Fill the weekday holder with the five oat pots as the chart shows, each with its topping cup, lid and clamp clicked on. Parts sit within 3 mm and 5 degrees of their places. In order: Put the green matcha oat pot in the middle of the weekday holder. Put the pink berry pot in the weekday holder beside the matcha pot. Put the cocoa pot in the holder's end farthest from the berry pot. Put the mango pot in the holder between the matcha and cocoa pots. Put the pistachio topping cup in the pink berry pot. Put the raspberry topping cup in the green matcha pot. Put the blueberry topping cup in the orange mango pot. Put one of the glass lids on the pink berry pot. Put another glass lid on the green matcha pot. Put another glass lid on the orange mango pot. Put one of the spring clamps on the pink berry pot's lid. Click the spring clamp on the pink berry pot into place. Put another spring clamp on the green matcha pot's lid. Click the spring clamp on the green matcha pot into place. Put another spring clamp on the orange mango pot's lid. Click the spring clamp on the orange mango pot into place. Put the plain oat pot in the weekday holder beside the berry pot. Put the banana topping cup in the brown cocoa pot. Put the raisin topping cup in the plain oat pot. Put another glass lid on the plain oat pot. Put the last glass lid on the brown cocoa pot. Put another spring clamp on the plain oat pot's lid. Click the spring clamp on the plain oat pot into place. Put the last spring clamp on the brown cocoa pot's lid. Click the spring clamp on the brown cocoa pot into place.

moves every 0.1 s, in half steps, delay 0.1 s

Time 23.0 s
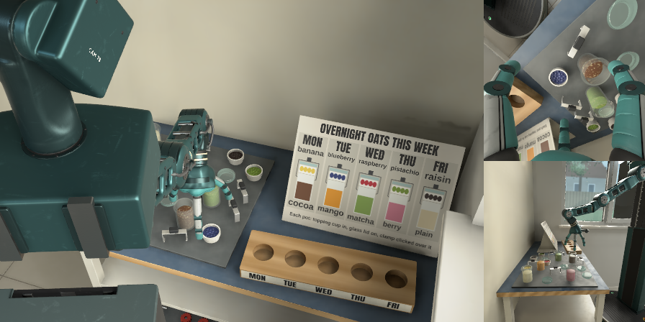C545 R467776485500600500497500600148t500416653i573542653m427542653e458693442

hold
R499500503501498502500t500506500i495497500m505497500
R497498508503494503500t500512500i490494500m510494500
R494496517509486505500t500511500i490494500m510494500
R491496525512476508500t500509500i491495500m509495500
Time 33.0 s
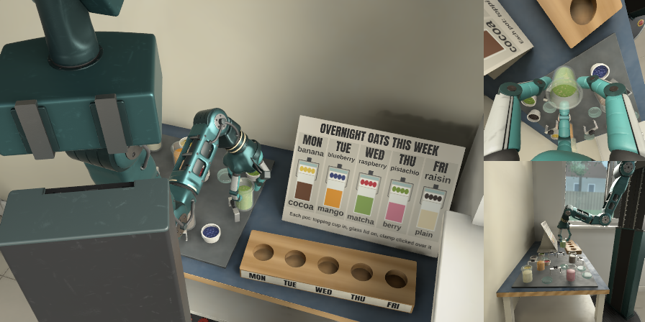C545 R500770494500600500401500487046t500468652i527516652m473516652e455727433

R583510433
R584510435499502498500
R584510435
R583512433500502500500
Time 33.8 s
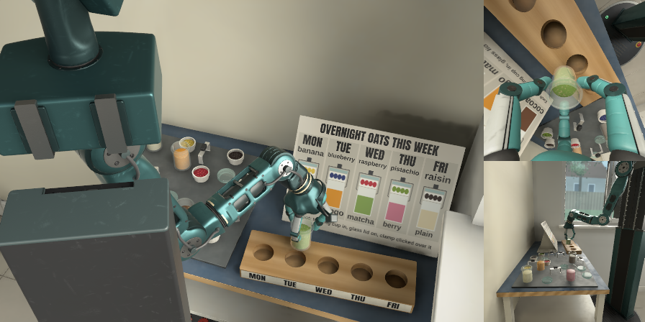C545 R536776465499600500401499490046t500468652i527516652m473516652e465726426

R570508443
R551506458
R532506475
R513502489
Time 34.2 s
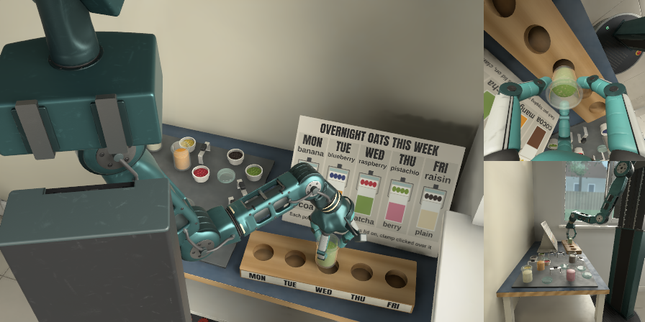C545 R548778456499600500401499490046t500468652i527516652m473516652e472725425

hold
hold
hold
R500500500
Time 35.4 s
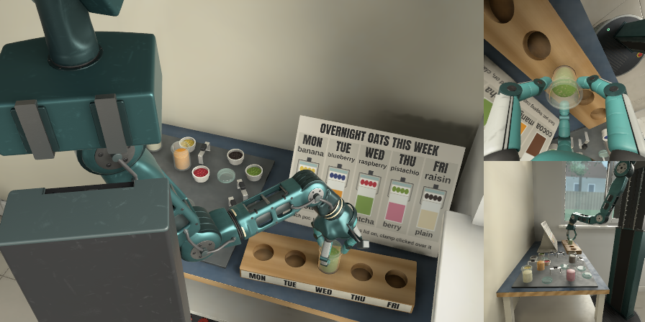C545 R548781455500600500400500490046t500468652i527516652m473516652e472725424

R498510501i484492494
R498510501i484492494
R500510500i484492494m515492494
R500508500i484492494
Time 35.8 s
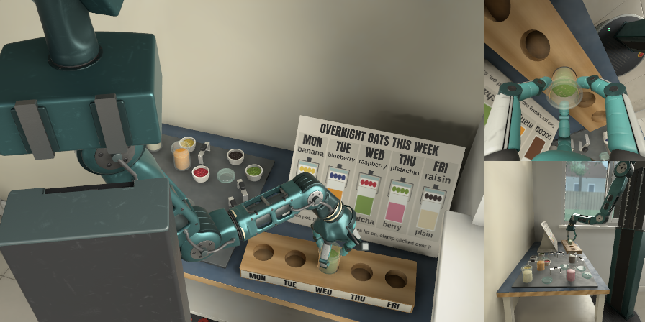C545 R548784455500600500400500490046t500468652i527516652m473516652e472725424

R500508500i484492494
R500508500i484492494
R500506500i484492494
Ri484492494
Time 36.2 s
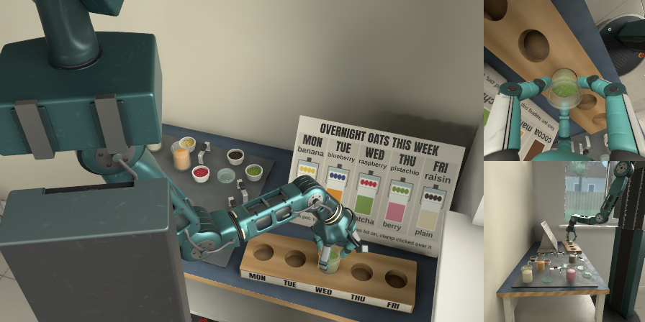C545 R548785455500600500400500490046t500468652i527516652m473516652e472725424

Ri484492494m515492494
Ri484492494m515492494
Rt500509497i488494496m512494496
Rt500503499i496498499m504498499
R499500498t500499500i501500500m499500500
Rt500499500
R500498500t500498500i501501500m499501500
R498486501t500498500i502501500m498501500
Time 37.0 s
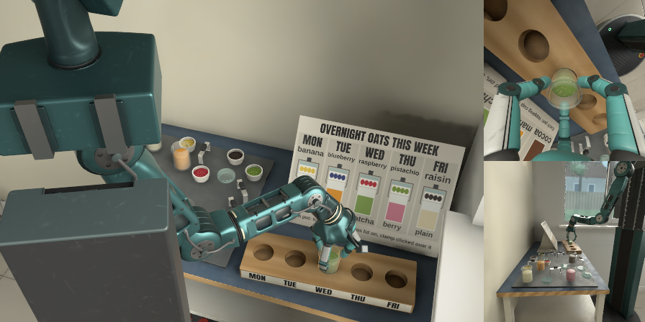C545 R548785455500600500400500490050t500466652i529517652m471517652e472725424

R494470502t500495500i506503500m495503500
R480452509t500494500m495503500
R462442519t500496500
R437454531t500496500i504502500m496502500
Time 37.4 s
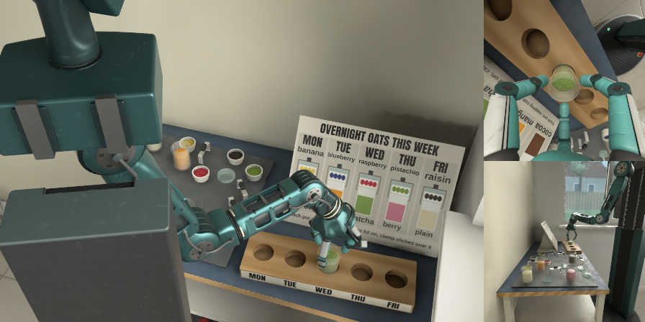C545 R545778456500600500400500490062t500460652i534519652m467519652e468726424

R416476540
R404492546499498503500
R402498547
R404500546501498502500
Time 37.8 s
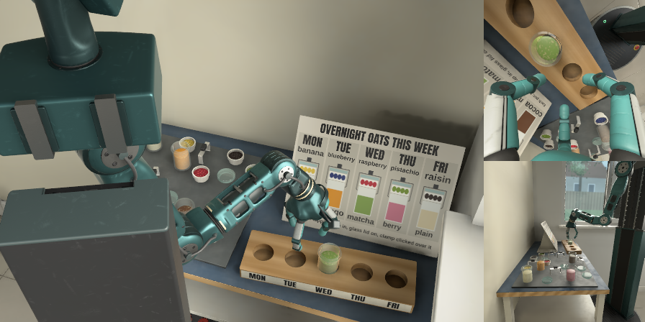C545 R527773465500600500401500489068t500457652i537521652m464521652e458728423

R401500545500496500500
R401500545
R402500547501496502500
R404500546
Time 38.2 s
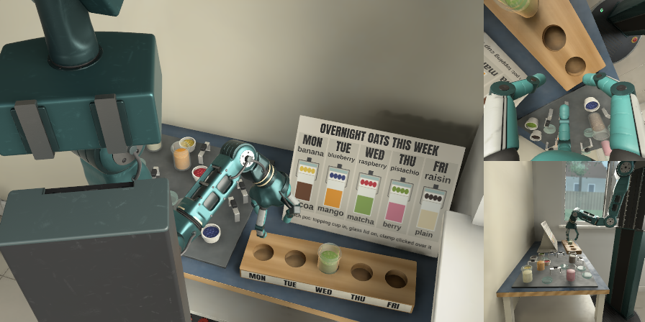C545 R506773475501600500401501487068t500457652i537521652m464521652e450730420

R404500546501496502500
R404500546501496502500
R402500547501496502500
R402500547499496503500
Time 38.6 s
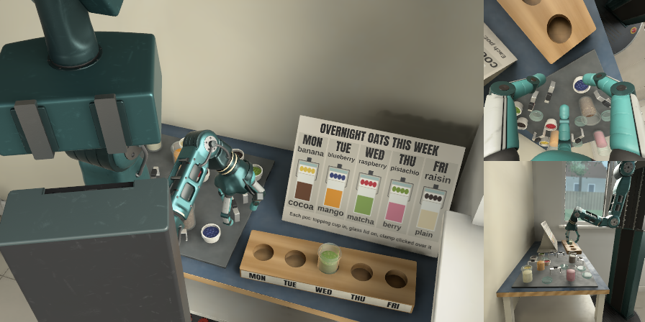C545 R485772485501600500401501484068t500457652i537521652m464521652e447730421

R404498546499496503500
R404498546501496502500
R402500547501496502500
R404500546501496502500
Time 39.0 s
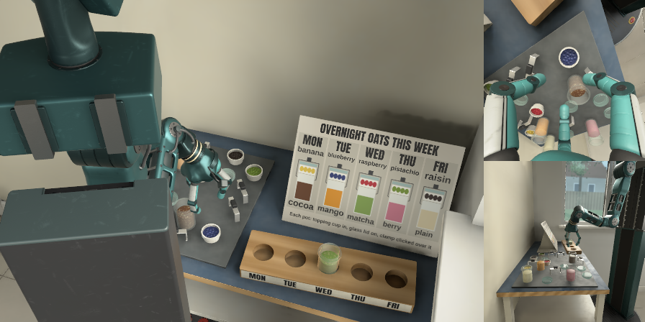C545 R464772495501600500402501482068t500457652i537521652m464521652e444729428

R404500546499496503500
R404500546499496503500
R404500546
R404502546501498502500
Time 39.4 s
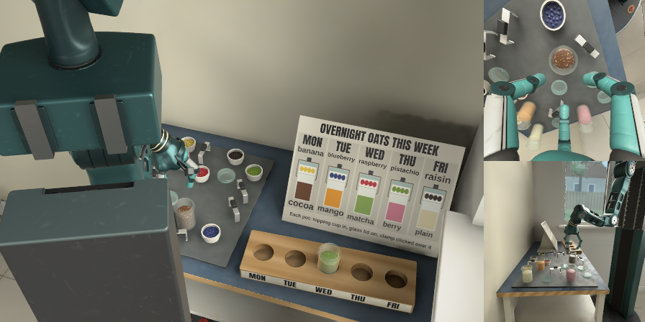C545 R443772505500600499402500479068t500457652i537521652m464521652e438725439

R402504547500496500500
R402506547
R406508546
R411512542
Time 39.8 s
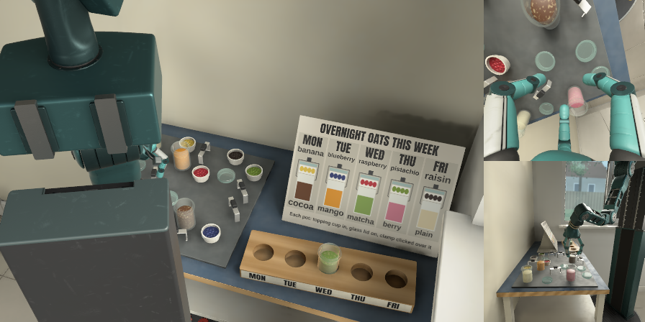C545 R422774515501600499403501477068t500457652i537521652m464521652e427718452

R420516537
R445518526501498502500
R469518514
R489512504
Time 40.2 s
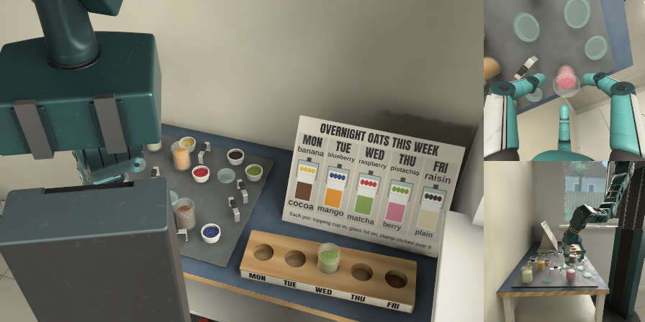C545 R407777522501600499403501477068t500457652i537521652m464521652e419710460

R498504501
hold
hold
R500508500
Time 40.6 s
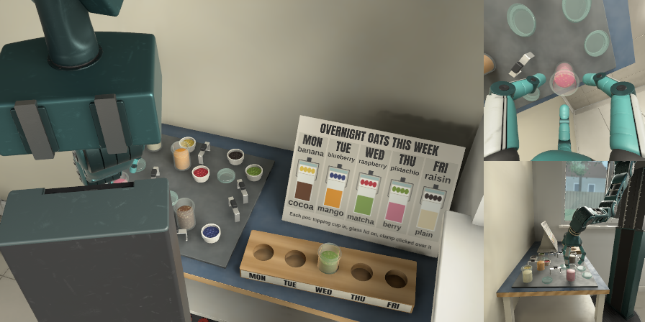C545 R406778522500600499403500476068t500457652i537521652m464521652e419710461

R500518500502500499500
R500530500
R500536500
R500532500
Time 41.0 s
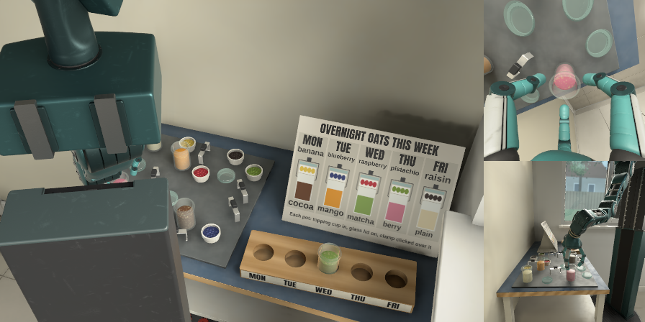C545 R406783522501600500403501476068t500457652i537521652m464521652e418709462

R500522500
hold
R500502500
hold
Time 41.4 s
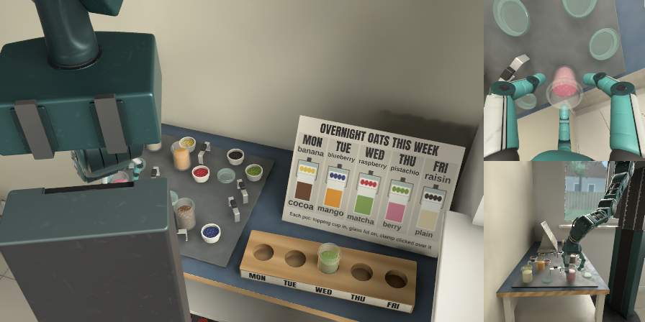C545 R406787522500600500403501476068t500457652i537521652m464521652e418708463

Rt500502500i498499500m502499500
Rt500508500i493496500m507496500
Rt500511500i490494500m510494500
Rt500511500i491495500m509495500
Rt500503499i495497499m504498499
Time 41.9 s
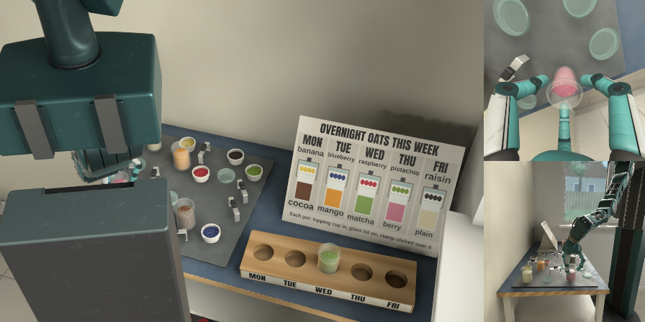C545 R406787522500600500403501476051t500466652i530517652m471517652e418708462

Rt500506498i490494497m509495497
Rt500511496i484491494m515491494
Rt500512496m516491494
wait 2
R502486499i485491494
R506470498
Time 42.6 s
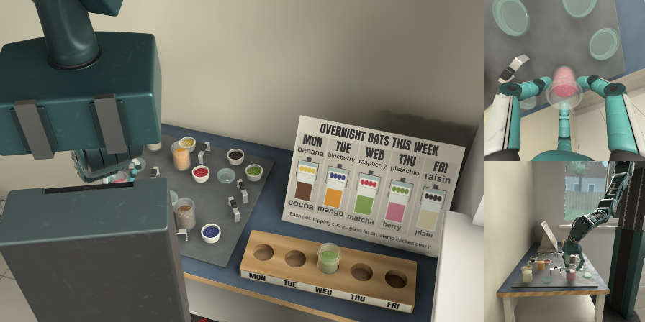C545 R406787522500600500403500476046t500468651i527516652m473516652e418708462

R518446492
R537428484
R558428472
R577438466500502500500
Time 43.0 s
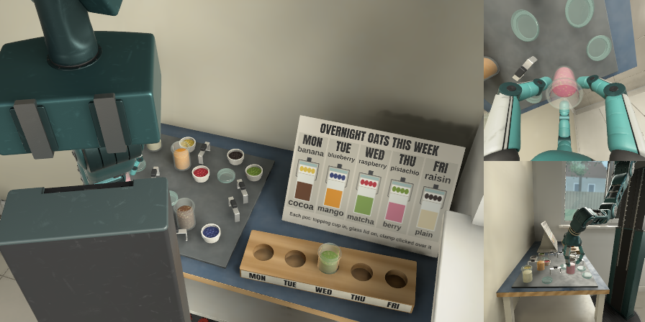C545 R412774520500600501403500476046t500468651i527516652m473516652e424716454

R588452461
R592462459498502501500
R594472459
R596478458500502500500
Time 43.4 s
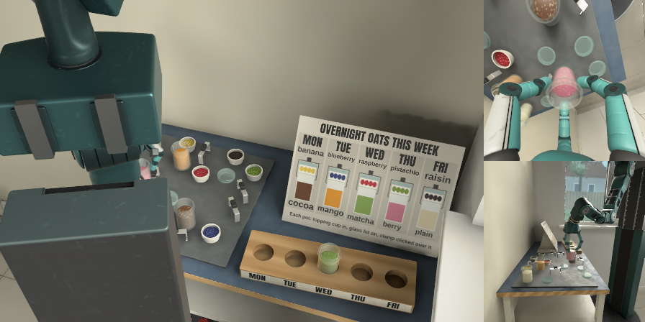C545 R431765511500600500403500478046t500468651i527516652m473516652e434723445

R598484457
R599486457499502498500
R599490457499504498500
R598492457
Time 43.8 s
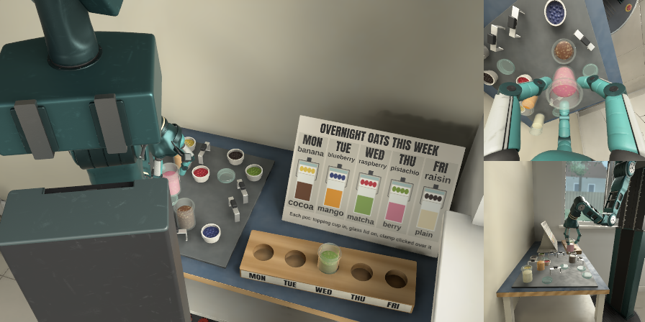C545 R452761502499600501402500479046t500468651i527516652m473516652e443727435

R595492456499504498500
R597492456499504498500
R598494457500504500500
R598494457500504500500
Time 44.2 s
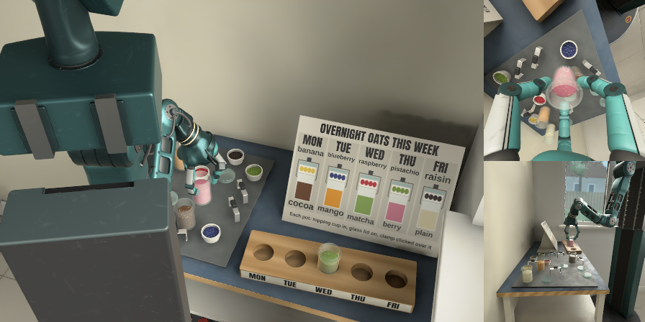C545 R473760493499600500402499482046t500468651i527516652m473516652e448728429

R597494456499504498500
R597492456499504498500
R598494457499504498500
R599492457
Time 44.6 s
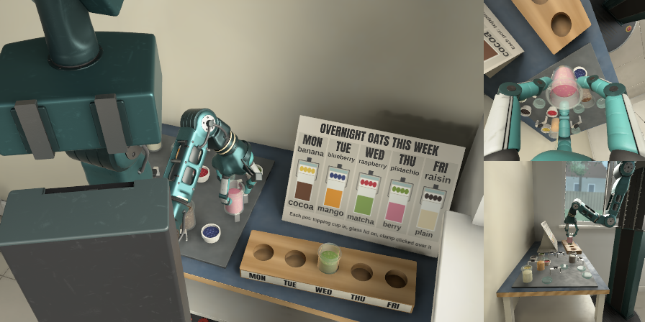C545 R494759483499600500401499485046t500468651i527516652m473516652e452729426

R599492455499504498500
R598492457
R598494457499504498500
R598494457
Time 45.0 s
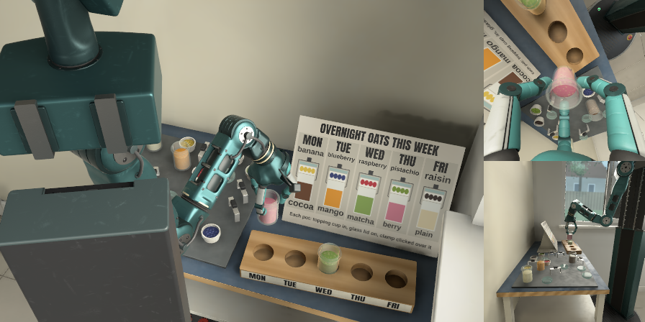C545 R516758474499600500401499487046t500468651i527516652m473516652e460727427

R598492457499502498500
R598492457499504498500
R597492456
R597494456
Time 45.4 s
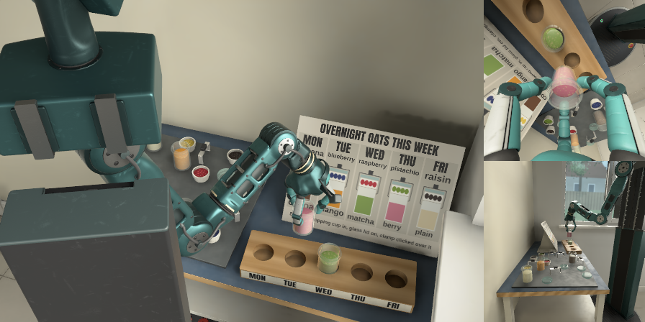C545 R537757464499600500401499490046t500468651i527516652m473516652e471724429

R597502456502502499500
R596514458
R588534461
R575554467t500510497m514490494
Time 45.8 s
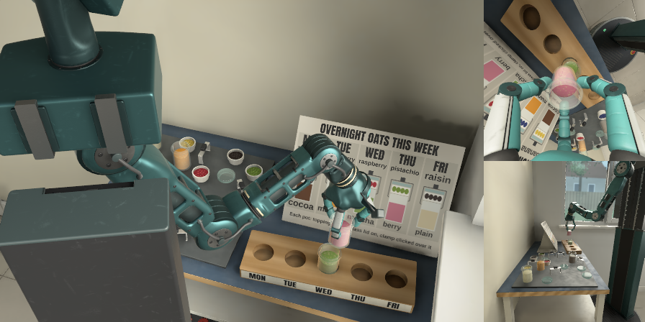C545 R558759455498600500400498491046t500468651i527516652m473516652e484719428

R553572476
R531578486m514490494
R513564496m514490494
R504540501m514490494
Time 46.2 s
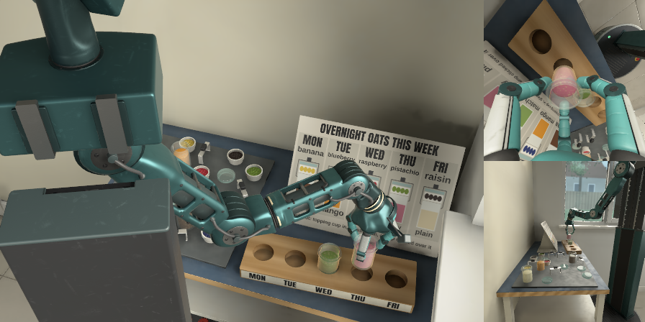C545 R568774450498600500400498491046t500468651i527516652m473516652e490716427

R499518503m514490494
Rm514490494
R498500501499500498500m514490494
Ri485491493m514490494
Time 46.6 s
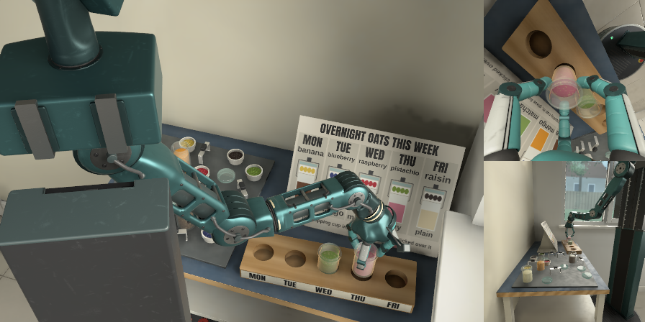C545 R569778450499600500400499491046t500468651i527516652m473516652e489716427

Rm514490494
Ri486491494m514490494
R497502499i486491494m514490494
R497506497i486491494m514490494
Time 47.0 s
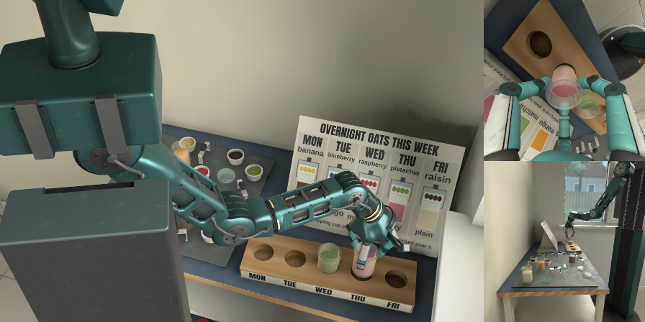C545 R569778450500600500400500491046t500468651i527516652m473516652e489716427

R499508496i486491494m514490494
R499508498i486491494m514490494
R500508500i486491494m514490494
R500510500i486491494m514490494
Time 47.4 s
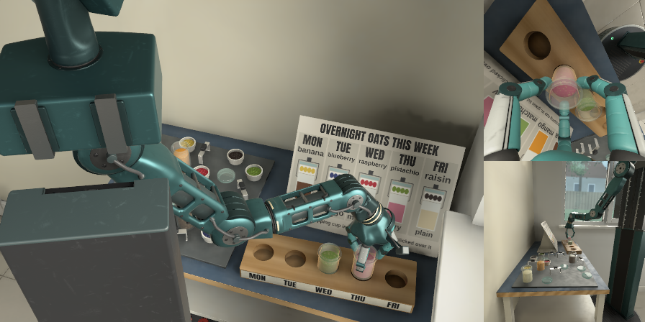C545 R568780450499600500400499491046t500468651i527516652m473516652e489716426

R500510500i486491494m514490494
R498510501i486491494m514490494
R500508500i486491494m514490494
R500508500i486491494m514490494
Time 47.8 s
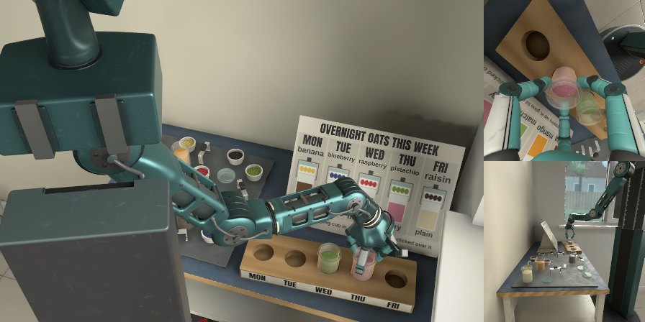C545 R568782450500600500400500491046t500468651i527516652m473516652e489716427

R500508500i486491494m514490494
R500510500i486491494m514489494
R500510500i486491494m514489494
R498508501i486491494m514489494
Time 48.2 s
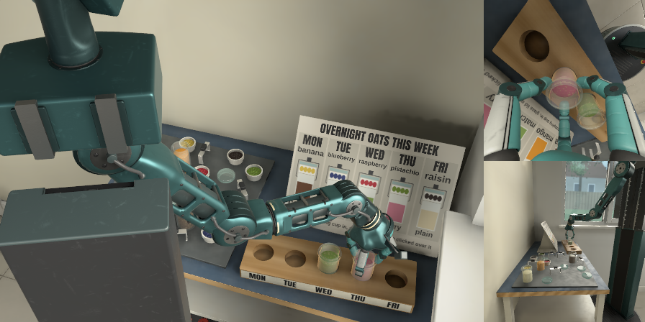C545 R569785450499600500400499491046t500468651i527516652m473516652e490716427

Ri486490494m514489494
R500500500i486490494m513489494
Ri486490494m513489494
Ri486490494m513489494
R500502500t500508498i489493496m510492496
R500500500t500503499i496497499m504497499
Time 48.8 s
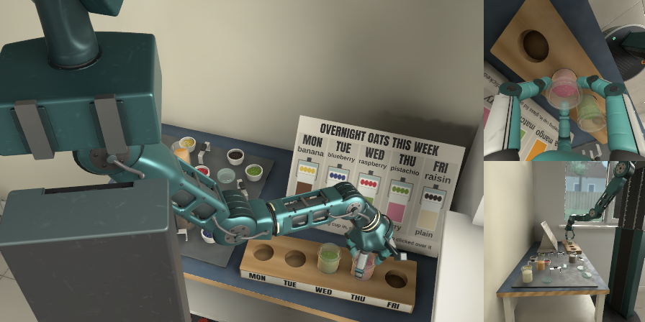C545 R569785450500600500400500491049t500467652i528516652m472516652e490716427

Rt500499500i501500500m499500500
Rt500499500
R500496500t500498500i501501500m499501500
R498486501t500498500i502501500m498501500
R494470502t500495500i505503500m495503500
R480448509t500494500i505503500m494503500
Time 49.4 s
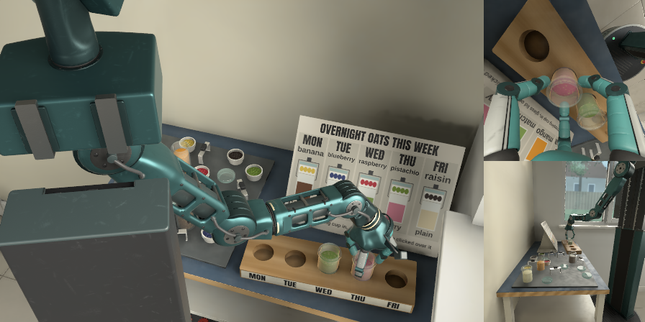C545 R568782450500600500400500491056t500463652i531518652m469518652e489716427

R459434518
R433444526t500495500i504502500m496502500
R413462535t500498500
R403482538
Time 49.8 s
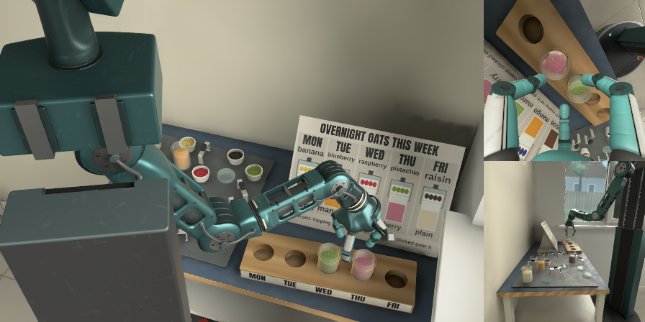C545 R555771455500600500400500491067t500457652i536521652m464521652e478722426

R400496541
R400506541
R399508539499498503500
R399510539
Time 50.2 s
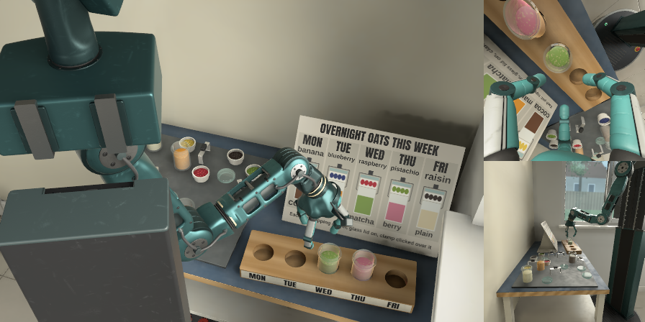C545 R534771464500600500400500490068t500458652i537521652m463521652e464727425

R399510539501498502500
R400510541
R400508541
R401508539500498500500
